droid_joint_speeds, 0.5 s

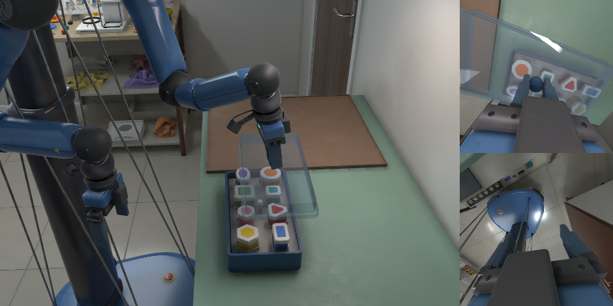R joints 4 -49 142 0 -93 -4, 151 -221 91, 0 0 -100, 0 -100 0, 94. L joints -29 15 103 -7 -112 49, 485 25 152, 13 6 -99, 39 -92 -1, 29. Torso joints 737. Base. Camera 607 -883 793, -21 80 -56, 97 23 -3

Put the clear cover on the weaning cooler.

[-0.02, 0.00, 0.00, 0.00, 0.00, 0.02, 0.00, -0.32, 0.11, -0.19, -0.02, 0.04, 0.32, 0.81, 0.000, 0.000, 0.000, 0.000]
